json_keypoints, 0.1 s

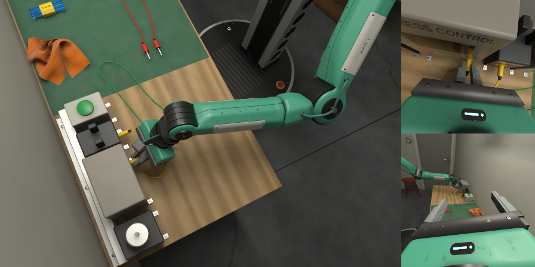R 411 -430 1217, 55 83 -8, 79 -48 38, 110. L 769 218 854, 57 -13 -81, -21 -98 0, 12. Base. Camera 830 420 1706, -27 -17 -95, -77 63 11
{"right": {"points": [344.8, -529.8, 1227.0, 359.6, -398.6, 1192.6, 461.9, -461.4, 1242.3]}, "left": {"points": [701.0, 233.7, 951.5, 765.9, 203.0, 854.1, 772.6, 233.9, 853.9]}, "base": [0.0, 0.0, 0.000]}

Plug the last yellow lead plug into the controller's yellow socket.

{"right": {"points": [344.6, -529.8, 1226.9, 359.4, -398.5, 1192.6, 461.7, -461.4, 1242.4]}, "left": {"points": [700.0, 233.5, 951.8, 763.4, 196.7, 854.1, 772.8, 240.4, 854.0]}}
